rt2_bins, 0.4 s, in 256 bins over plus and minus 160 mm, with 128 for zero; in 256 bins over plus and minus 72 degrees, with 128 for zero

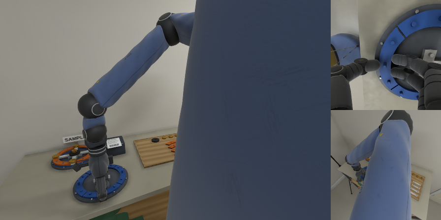R 610 184 18, -1 1 -100, 99 -14 -1, 21, tips 0 -23 159, 15 20 160, -15 21 161. Base. Camera 64 229 491, 82 -51 -26, -53 -85 -1

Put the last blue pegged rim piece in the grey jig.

0 128 128 127 128 128 128 212 128 120 131 128 135 130 128 136 130 128 128 128
